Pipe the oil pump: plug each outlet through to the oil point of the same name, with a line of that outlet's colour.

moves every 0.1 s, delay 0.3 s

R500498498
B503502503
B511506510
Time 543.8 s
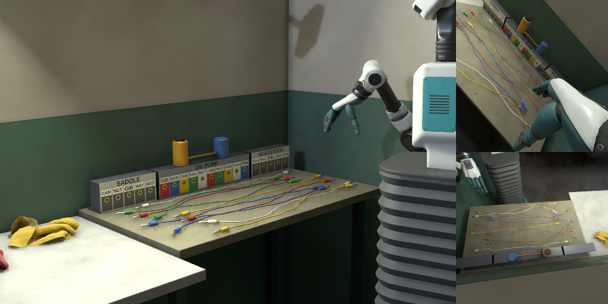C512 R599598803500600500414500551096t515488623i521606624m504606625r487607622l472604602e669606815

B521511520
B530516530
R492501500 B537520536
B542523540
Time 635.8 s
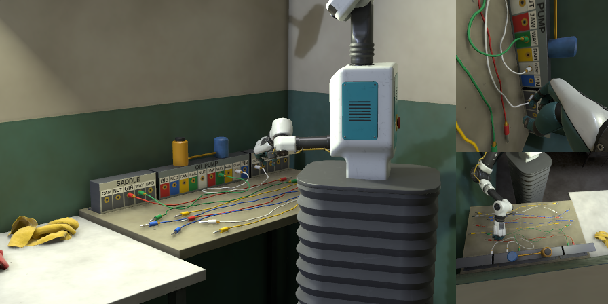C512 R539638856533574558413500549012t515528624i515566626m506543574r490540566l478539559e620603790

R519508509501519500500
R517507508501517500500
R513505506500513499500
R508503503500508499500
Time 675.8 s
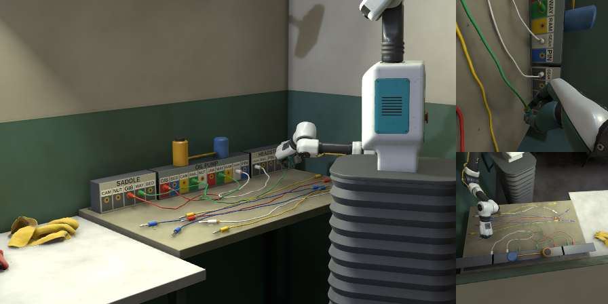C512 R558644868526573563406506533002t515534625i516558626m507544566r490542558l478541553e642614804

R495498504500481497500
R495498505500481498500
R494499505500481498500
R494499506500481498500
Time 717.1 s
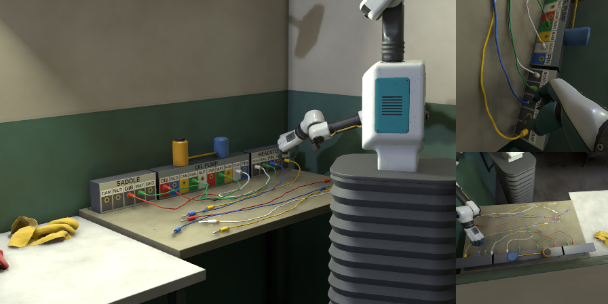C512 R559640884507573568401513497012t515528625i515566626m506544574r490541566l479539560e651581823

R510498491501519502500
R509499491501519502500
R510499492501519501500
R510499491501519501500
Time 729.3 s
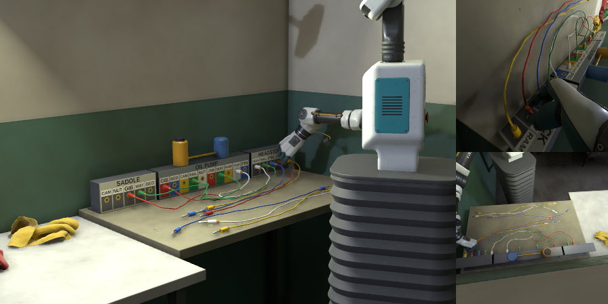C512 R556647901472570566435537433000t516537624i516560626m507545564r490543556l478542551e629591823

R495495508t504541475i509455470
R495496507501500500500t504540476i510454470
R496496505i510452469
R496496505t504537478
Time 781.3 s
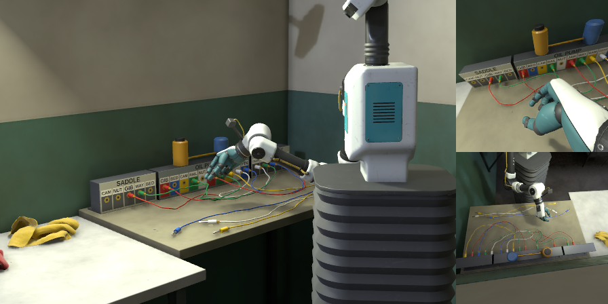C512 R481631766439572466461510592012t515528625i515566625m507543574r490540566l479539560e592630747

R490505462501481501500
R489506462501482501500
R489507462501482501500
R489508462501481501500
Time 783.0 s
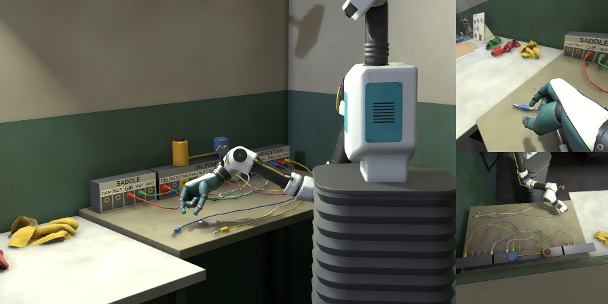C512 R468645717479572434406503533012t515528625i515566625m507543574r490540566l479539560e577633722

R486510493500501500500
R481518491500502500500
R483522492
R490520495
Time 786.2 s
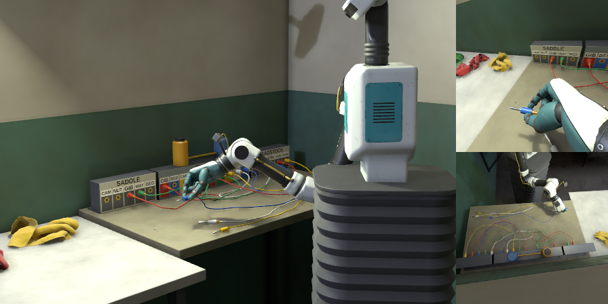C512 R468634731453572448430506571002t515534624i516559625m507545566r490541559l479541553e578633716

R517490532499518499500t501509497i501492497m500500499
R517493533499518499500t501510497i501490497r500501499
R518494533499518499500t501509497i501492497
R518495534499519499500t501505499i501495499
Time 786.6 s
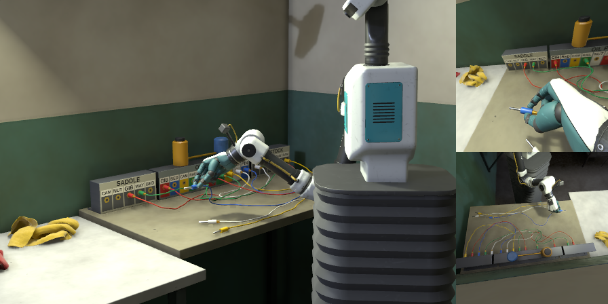C512 R475630745442571461452508587001t515535624i516558625m507545564r490542556l478542551e582634721

R519496534498519499500t501504499i501496499m499500501r500500501l501499501
R518497534498519500500t501505499i501495499m499500502r500499502l501499502
R518498535499518500500t501505499
R518499535499518499500m500500502r500499502l500499502
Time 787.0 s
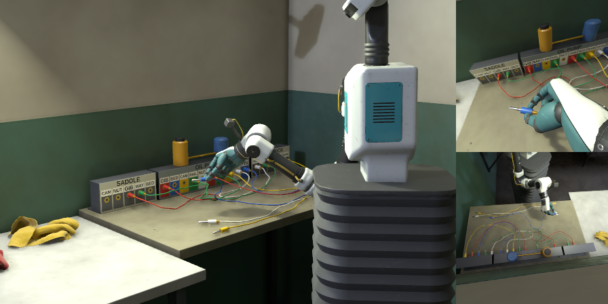C512 R482628759435571475475510596002t515535624i516559626m507545563r490543556l478542551e586634728

R519500536499519499500i500495498
R519502536499519500500
R518503536499519500500
R518503536498519500500
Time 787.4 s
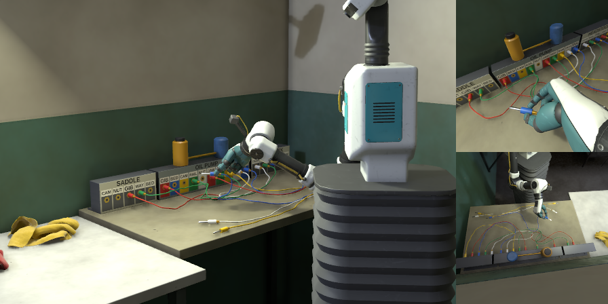C512 R490628777430571494505513599002t515534624i516559626m506544566r490541559l478541553e592632744

R518505536498519500500
R518507536499518500500
R518508537499518500500
R516508534499517500500
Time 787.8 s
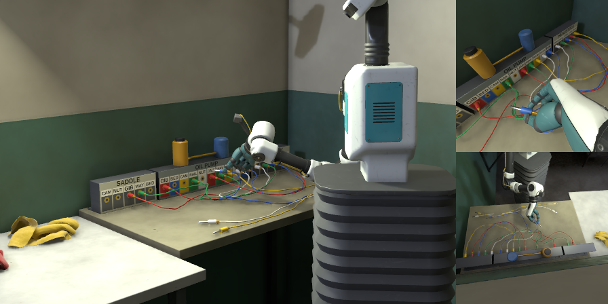C512 R498630794431571512532515594002t515534624i516559625m506545566r490541559l478540554e596626757

R513508526499514500500
R508506516500509501500
R504502507
R501499501500501500500
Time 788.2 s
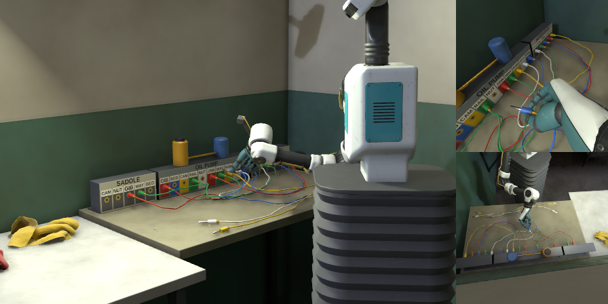C512 R505634808434571526551517584002t516534624i516559625m506545566r490541559l478540554e598621765

hold
hold
hold
hold
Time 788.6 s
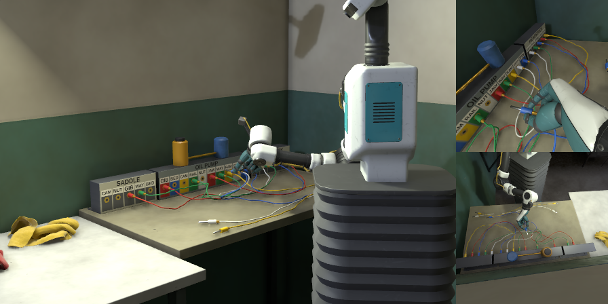C512 R506635811435571529556518581002t516534624i516559625m506545566r490541559l478540554e599620767

R498499498
hold
R499499499
hold
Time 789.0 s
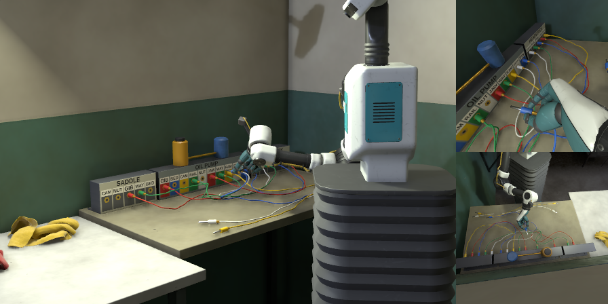C512 R506636811436571529556517581002t516534624i516559625m506545566r490541559l478540554e599620767

hold
B501501501
B506505505
B515513512
B525523521
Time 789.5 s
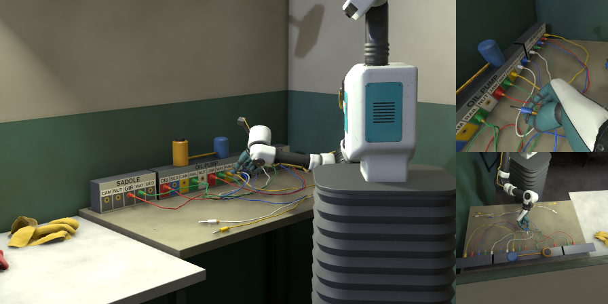C512 R506636811436571529556518581002t516534624i516559625m506545566r490541559l478540554e598620766

B534531529
B540536534
Rt499505498i501496499m500499501 B544540537
B543540537
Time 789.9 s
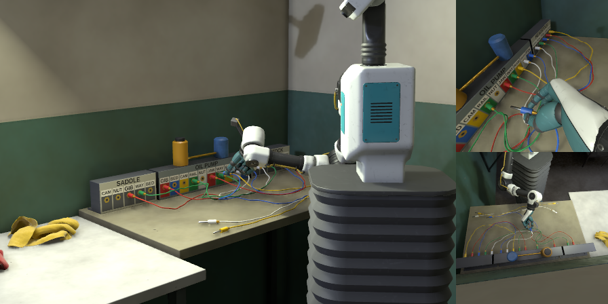C512 R492636801434570526552518584002t516534624i516559625m506545566r490541559l478540554e581621757

B540538535
B535533531
R503498500500500500500 B527525524
B519516516
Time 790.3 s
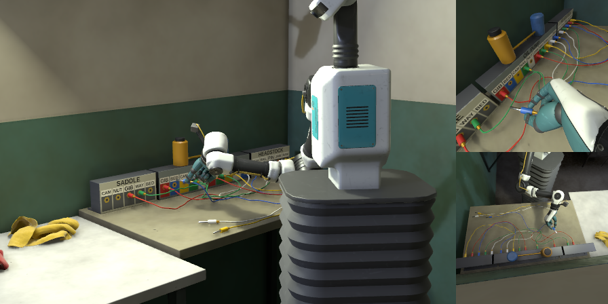C512 R457636771432571519542517589002t514535624i516559626m506544567r490541559l478540554e553620740

B508507507
Rt502505499
hold
hold
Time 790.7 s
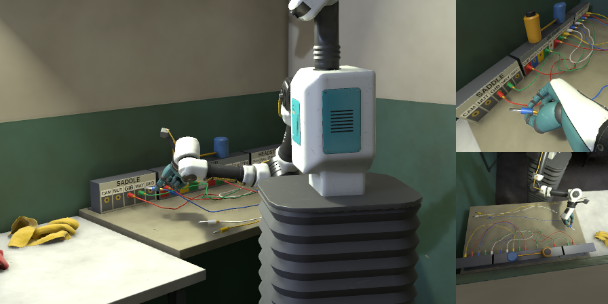C512 R439636753431571515537517591001t514535624i516559626m506544567r490541559l478540554e540620731

hold
hold
hold
hold
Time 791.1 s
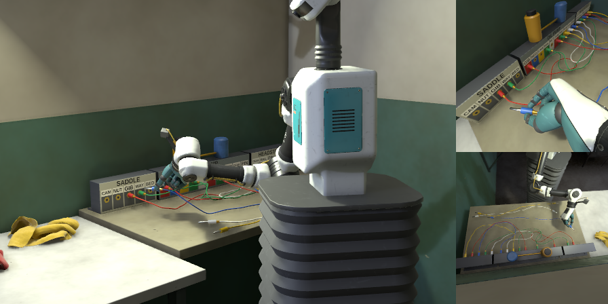C512 R441636755431571514536517591001t515535624i516559626m506544567r490541559l478540554e541620731

hold
hold
hold
R501502505500503500500
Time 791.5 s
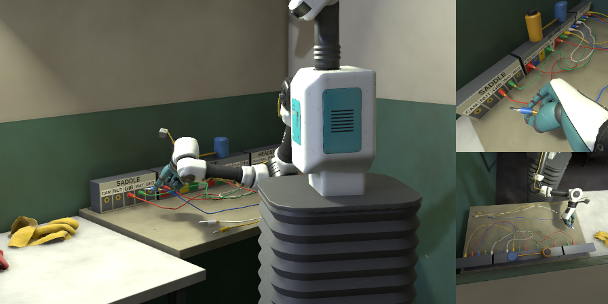C512 R440636754431571514537517591001t515535624i516559626m506544567r490541559l478540554e540620731

R503506512500506500500
R505506520499510500500
R507504526499514501500
R507502529499515501500
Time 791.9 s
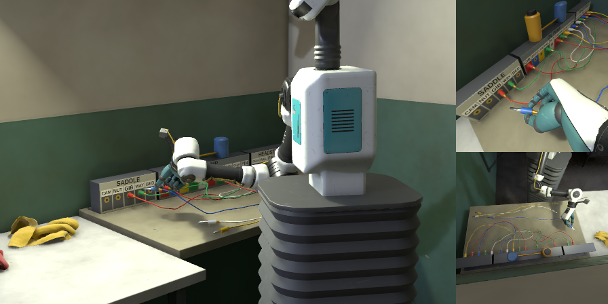C512 R440637756431571516539517590001t515535624i516559626m506544567r490541559l478540554e540620731

R505503530499515500500
R501505531499515500500
R497509531499515501500
R493512527500512501500
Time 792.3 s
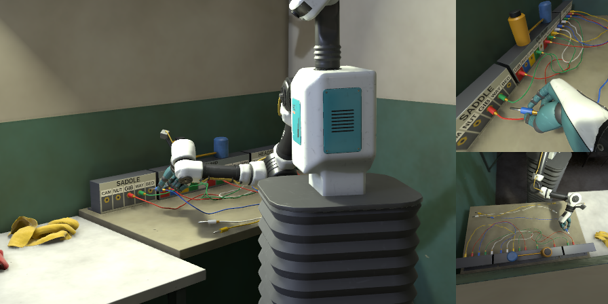C512 R443639768435571528556519581001t515535624i516560626m506544567r490541559l478540554e537616736

R492513520500508500500
R493511512500504500500t502506498i500494498m500501499
R495507506500502500500t502508498i501493498m500501498r500501499l500501499
R498502502t501505499i500495499
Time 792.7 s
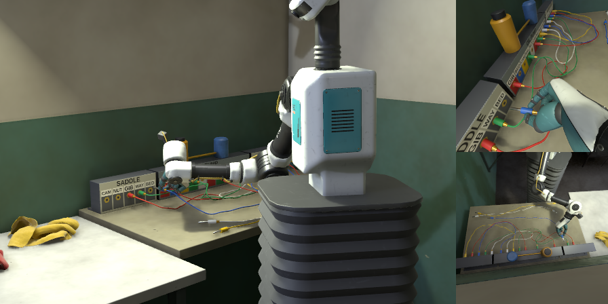C512 R441644781441571539570521568001t515535624i516560626m506544567r490541559l478540554e529616733

Rm500499500
Rt501504499m500500501r500500501l501500501
Rl501499501
hold
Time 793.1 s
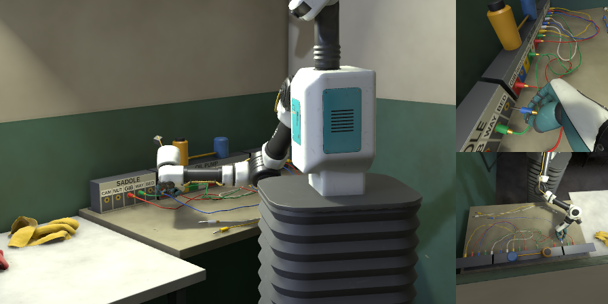C512 R439647784442571541572521566002t516535624i516560626m506545565r490542558l478541553e527616732

hold
R501498500
hold
hold
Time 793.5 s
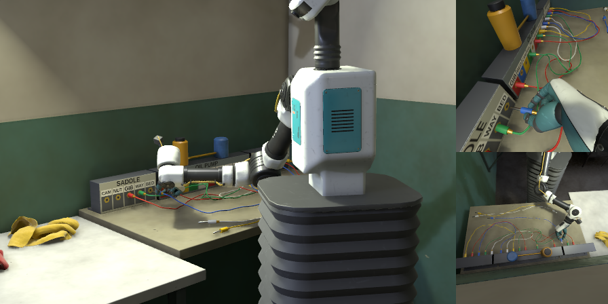C512 R440647784442571541572521566002t516535624i516560626m506544566r490542559l479540554e527616732

hold
R499497499501503500500
R497497500500505500500
R496498500t500504498
R497498502
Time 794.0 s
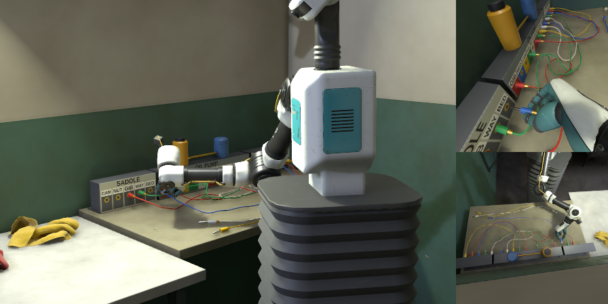C512 R440647784442571541572521566002t516535624i516560626m506544566r490542559l479540554e526616731

R498498503
R498497503
R497498503
R498498502
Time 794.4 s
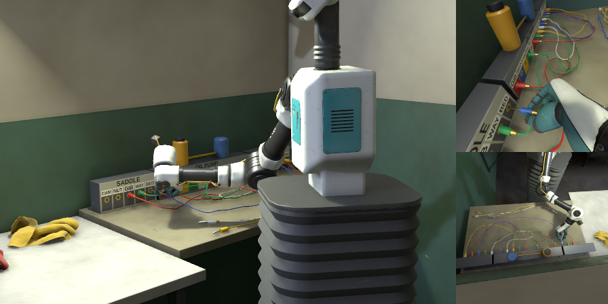C512 R438647785444571543575521563002t516535624i516559626m506544566r490542559l479540554e523616730

R499498500
hold
hold
Rt499504499
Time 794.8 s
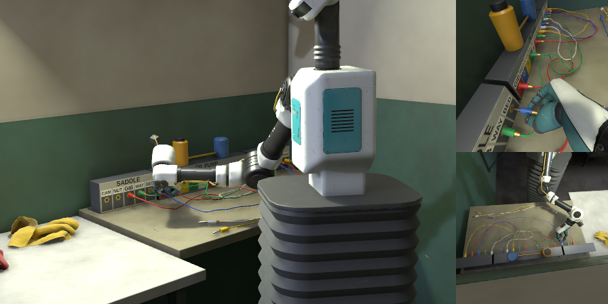C512 R437647786444571543575521563002t516535623i516559626m506544566r490542559l479540554e522616730

R500498500t499506499i501493498m500500501
R499498501t500513496i502487495
R498498502t502520493i504480492m500500499r500500499l500500499
R496498503m500500497r500501498l500501498
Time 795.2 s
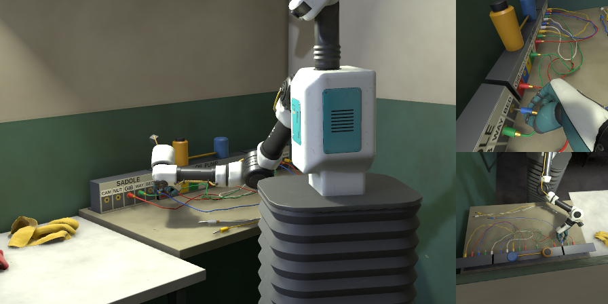C512 R437647786444571543575521563002t515535623i516559626m506544566r490542559l479540554e521616730

R494499504t502520493i503480492r500501497
R494498503m500500497l500501498
R496498502t501516494i501483493m500500499
Rt501505498i502494498m500500501r500500501l500500501
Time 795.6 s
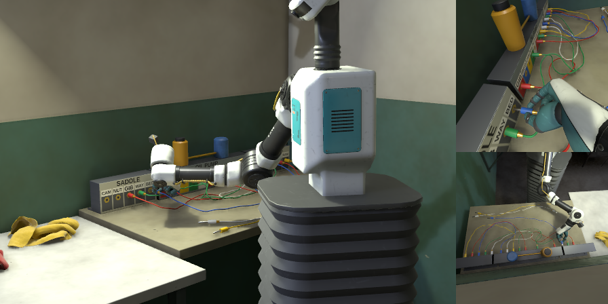C512 R436647788444571543575521563000t515536624i518558626m507545565r490542558l478541553e519615729

R502498498t501499500i502501500
R508499493501498501500t501497500i502502500
R514501489501496501500i501502500
R512501490i501501500
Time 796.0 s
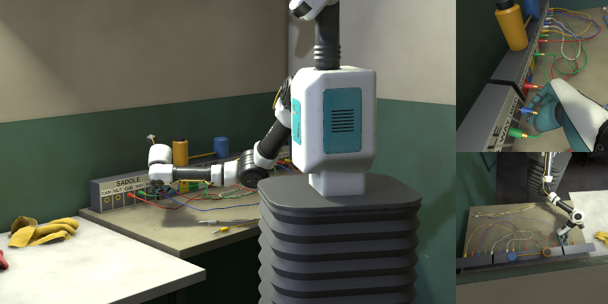C512 R434647789444571543575521563000t515536624i516559626m507545564r490543557l478542551e518615729

R507498495500499500500t499503501i498496500m500499509r500497508l501498507
hold
R500499500
R499499500t500508497i501490497
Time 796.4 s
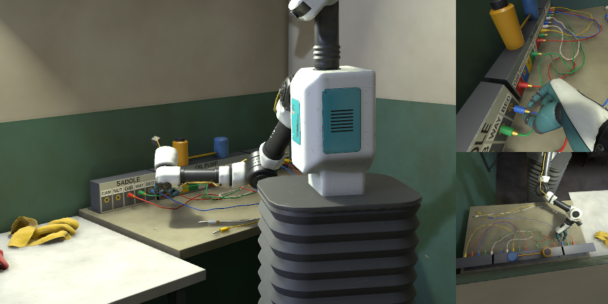C512 R438648785442570542572521566004t516533624i518561626m507544565r490543558l478541553e525616731

R499498500t500502500i500499500
R499498501
R499498501
R497499502
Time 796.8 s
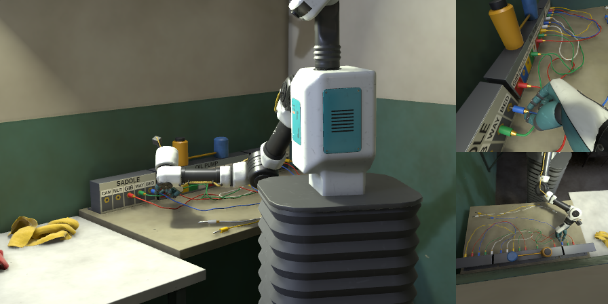C512 R438648785442570541572521566000t515538624i516555625m507543574r490540566l479539560e525616731

R496499503
R494499503
R493499504t502500500
R493499505t503500500
